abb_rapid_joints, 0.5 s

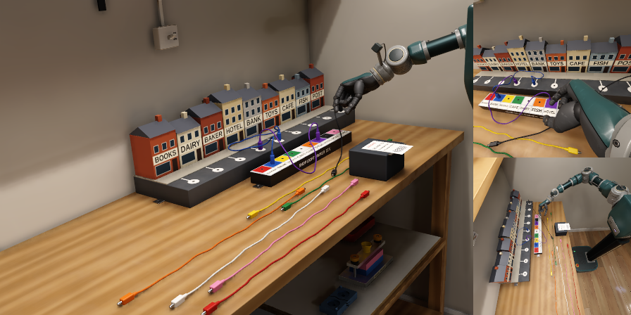R joints 79 74 -98 93 122 -22 13, 583 -267 134, 7 69 -72, 100 -10 0, 13, tips 15 27 125, 15 66 125, 6 44 74, -10 40 66, -22 39 60. Torso joints 694. Base. Camera -220 1153 550, 62 -71 -32, -77 -64 -8
MoveAbsJ [79.0,73.5,-97.9,93.3,122.3,-22.4,13.4], vmax, fine, tool0;
g_MoveTo 13.0;
Set_thumb [15.4,26.8,124.8];
Set_index [15.3,66.0,125.4];
Set_middle [6.1,43.6,74.4];
Set_ring [-9.7,40.4,66.2];
Set_little [-21.6,39.1,59.9];
Set_torso [693.9];
Set_base [0.0,0.0,0.0];

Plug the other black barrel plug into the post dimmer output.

MoveAbsJ [70.2,66.8,-90.7,90.8,136.8,-33.5,-12.2], vmax, fine, tool0;
g_MoveTo 12.9;
Set_thumb [15.5,26.9,124.9];
Set_index [15.4,66.0,125.9];
Set_middle [6.0,43.5,74.4];
Set_ring [-9.8,40.2,66.6];
Set_little [-21.4,39.1,60.0];
